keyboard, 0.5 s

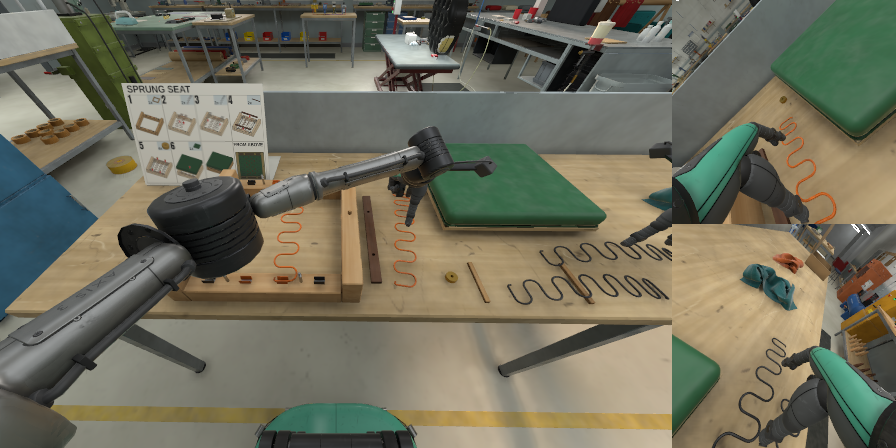R 693 384 303, -4 100 0, 100 4 -1, 95, tips 15 -9 124, 24 99 126, 6 103 125, -10 40 66, -21 39 59. L 179 383 420, 0 100 -4, -14 -4 -99, 96, tips 15 9 124, 24 -103 125, 6 -103 125, -10 -40 67, -21 -39 59. Base. Head 0 38. Camera 466, 0 73 68, 100 0 0

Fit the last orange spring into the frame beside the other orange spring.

L> d5 f33 s3 e2 x1
